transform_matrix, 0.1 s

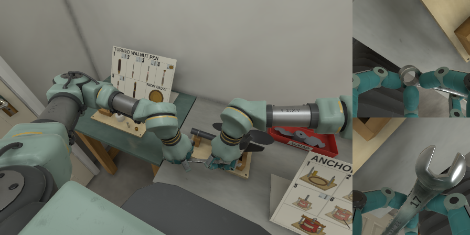R 383 6 150, -15 1 -99, -93 -33 13, 0, tips 0 -11 130, 0 -1 130, -8 5 131. L 342 115 163, 9 -28 -96, 97 -21 15, 11, tips 0 20 132, 16 -11 132, 0 0 121. Base. Head 25 48. Camera 98 35 688, 60 28 -75, 42 -91 0
right matrix: 0.326 -0.934 -0.146 0.383 -0.943 -0.331 0.012 0.006 -0.060 0.134 -0.989 0.150; gripper: 0.000; thumb: 0.000 -0.011 0.130; index: 0.000 -0.001 0.130; middle: -0.008 0.005 0.131
left matrix: 0.244 0.966 0.085 0.342 0.935 -0.212 -0.283 0.115 -0.255 0.149 -0.955 0.163; gripper: 0.011; thumb: 0.000 0.020 0.132; index: 0.016 -0.011 0.132; middle: 0.000 0.000 0.121
base: 0.000 0.000 0.000
head: 0.437 0.838

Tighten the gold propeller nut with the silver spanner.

right matrix: 0.236 -0.966 -0.105 0.368 -0.972 -0.237 -0.005 0.006 -0.020 0.103 -0.994 0.105; thumb: 0.000 -0.003 0.126; index: -0.012 -0.007 0.119; middle: 0.005 -0.003 0.120
left matrix: 0.349 0.933 0.085 0.338 0.896 -0.306 -0.323 0.118 -0.276 0.189 -0.942 0.113; gripper: 0.000; thumb: -0.001 0.004 0.119; index: 0.008 0.008 0.122
head: 0.435 0.838
